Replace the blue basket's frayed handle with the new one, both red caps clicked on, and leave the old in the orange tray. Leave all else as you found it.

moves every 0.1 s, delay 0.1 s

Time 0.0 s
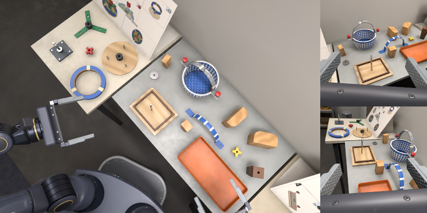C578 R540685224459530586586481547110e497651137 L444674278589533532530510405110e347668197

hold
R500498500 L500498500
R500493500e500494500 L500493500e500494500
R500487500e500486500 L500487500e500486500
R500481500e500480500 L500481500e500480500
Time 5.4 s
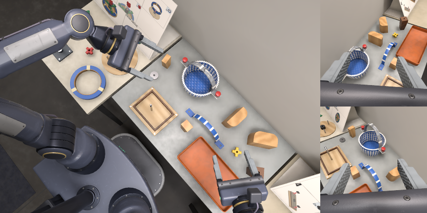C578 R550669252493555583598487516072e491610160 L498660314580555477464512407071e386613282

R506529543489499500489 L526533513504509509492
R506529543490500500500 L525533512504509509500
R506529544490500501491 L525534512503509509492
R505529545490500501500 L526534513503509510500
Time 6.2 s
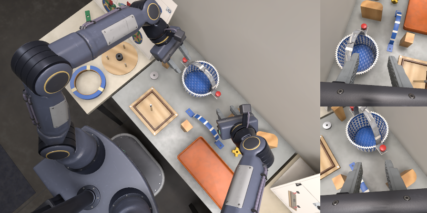C578 R555695290490578561597495522038e524616189 L522689326552578465438507422048e437614293

R506529541490500500500 L530520516503509509500e550532513
R505526537491499500500 L527515514503507508500e544532511
R504522531492499500500 L522512511503506506500
R502515520495500500500 L514507507502504503500
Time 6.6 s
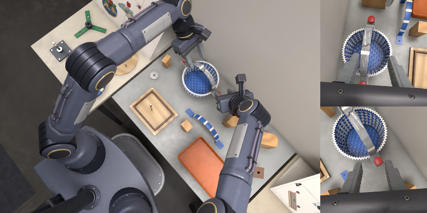C578 R558707308489586549597499524038e530625212 L534697333537585463428501431048e458627299

R500508512497500500500 L508504504501502502500
R500503505
hold
hold
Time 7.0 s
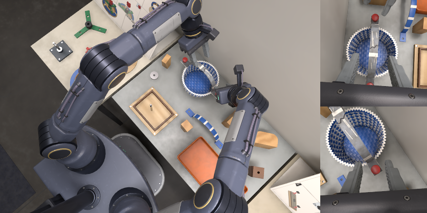C578 R558711313488588545597500524038e530630222 L537699335533587463426500433048e464633301

hold
hold
hold
R499498498 L499498499
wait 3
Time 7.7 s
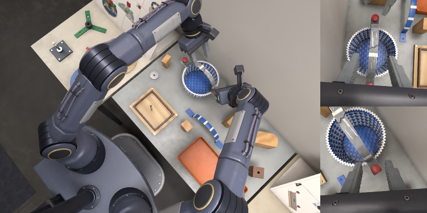C578 R558711313489588545597500524038e530630221 L537699335533587463426500433048e464633301

R500504499 L501503497
R500509499 L503507495
R500517498500501500500 L506513492
R500524498 L508517490500501500500
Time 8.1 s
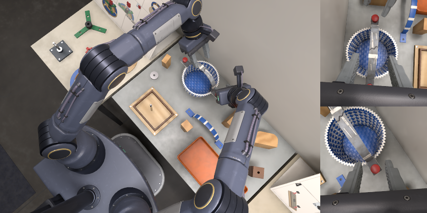C578 R558713312489588545597500524038e531631222 L538700334533587463426500433048e464634301

R500525498 L508518490
R500521498 L507517491
R499517499 L505514492
R499513499500500500463 L503511494500500500460
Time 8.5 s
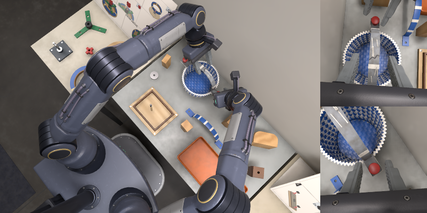C578 R559723312489588545597500523038e533634223 L542708330533587462425500434048e467636300

R499509499 L502508496500500500460
R500505499 L501505497500500500460
L500502498
L500500499500500500461
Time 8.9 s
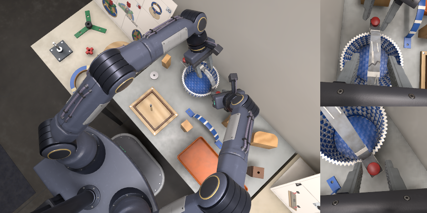C578 R559728312489588545597500523038e534636225 L543712329533587462425499434039e469637300

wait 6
L499501499
L499503499
L499505499
R499498500 L499507500
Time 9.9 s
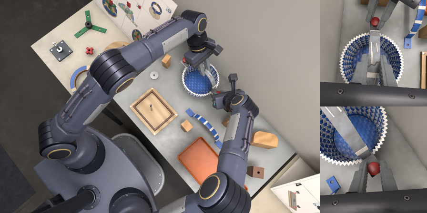C578 R559728312489588545597500523020e534636225 L544712328533587462425500434017e469637300

R499495500
R499492500
R499487500 L499507499501499500500
R500487499
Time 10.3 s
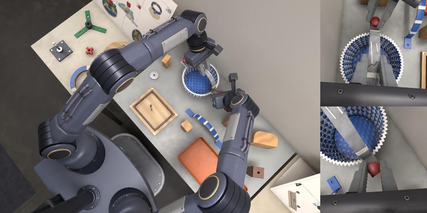C578 R559726312489588545597500523020e534635225 L544712329533586462425500434017e469637300

R500489499
R500491499
R500494500
hold
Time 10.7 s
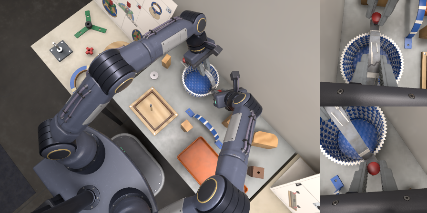C578 R559722312489588545597500523020e533634223 L543712328534586462425500434017e469637300

hold
hold
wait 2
R495499496 L499506500
R490498491 L499504500
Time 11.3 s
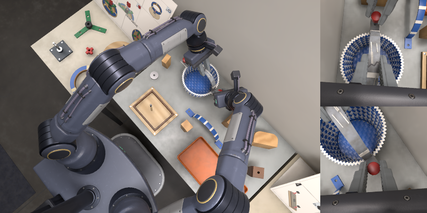C578 R559721312489588545597500523020e533633223 L544712328534586462425500434017e469637300

R482497482 L499502499
R474497474 L499500499500500500510
R466498467 L499499499
R462500464 L499499499500500500526
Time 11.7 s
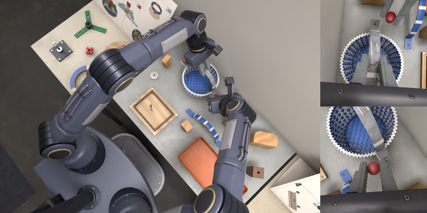C578 R552721305489588546597500523020e530627217 L544712328533586462425500434017e469637300

R460501463 L498496501
R461501463 L496492503500500500523
R461501463e487485472 L493485506
R460501463 L490480510501499500500
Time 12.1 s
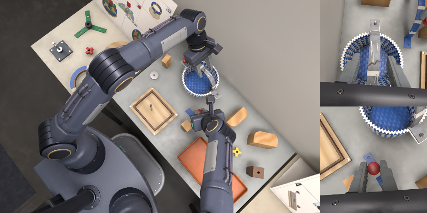C578 R535721289489588546597500523020e523618206 L543711329533586462425500434046e468637300

R461502463 L485482516501495501500
R463504464 L481487520501492502493
R470512471 L477495525501488502500
R478523479 L475502527502485502491
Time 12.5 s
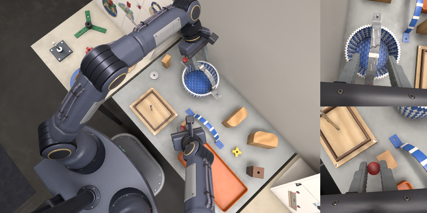C578 R519722273489588546597500523020e516613194 L537704336534587465430499429046e464633301

R487535488500499500500 L476509526502483503500
R496541496 L482513520502483503500e498495495
R499541499 L489517513503483503500
R499535499 L495518505503485503500
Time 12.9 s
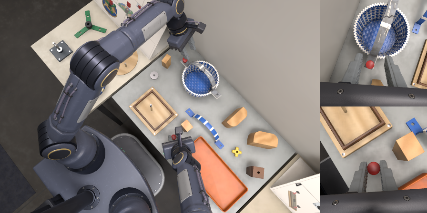C578 R513736268489588545597500524020e523617200 L527707346538589476449499414037e460630301

R499525498 L498514501502489502500
R499516499 L499509500501493502500
R500509500 L499504500
R500505500500500500510 L499501500500499500500
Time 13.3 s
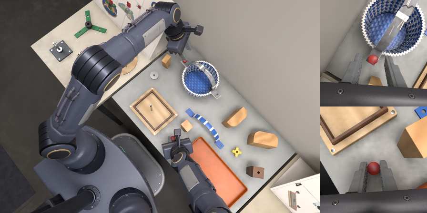C578 R513748267489588546597500524020e532626208 L526713348538591485464500407037e462629298

hold
R499500499
hold
hold
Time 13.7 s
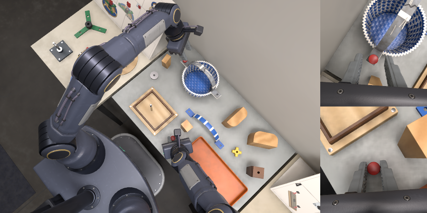C578 R513749268489588546597500524029e534627209 L526714348538591486465500406037e462629298

hold
R499499499500500500510
hold
hold
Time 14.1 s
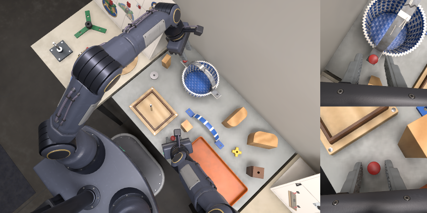C578 R513749267489588546597500524040e534627209 L526714348538591486465500406037e462629298

R500500500
hold
hold
hold
R499496499
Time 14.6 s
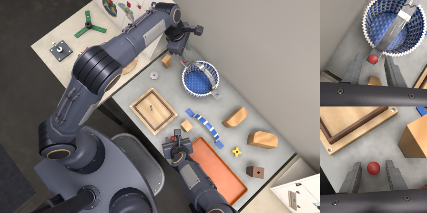C578 R513749268488588546597500524040e534627209 L526714348538591486465500406037e462629298

R499491499
R499482499
R499474500500499500500
R499464500501497500500
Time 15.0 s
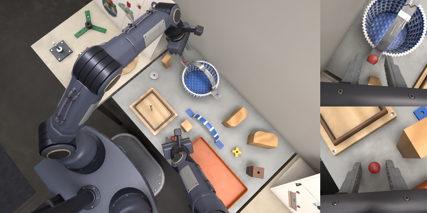C578 R513744267488588546597500524040e531624207 L526714348538591486465500406037e462629298

R499457500501496500504
R499453500501495501500e475481462
R500451502501493501506
R504454507502493501500
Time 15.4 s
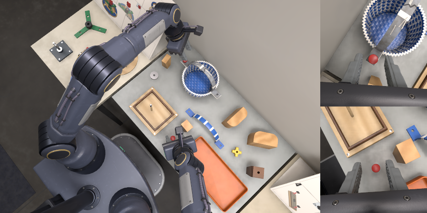C578 R513725268485587546595500531040e519614193 L526714348538591486465500406037e462629298

R507460514502493501500
R513467523502492501500
R518474531501492501500
R522478537501493501500
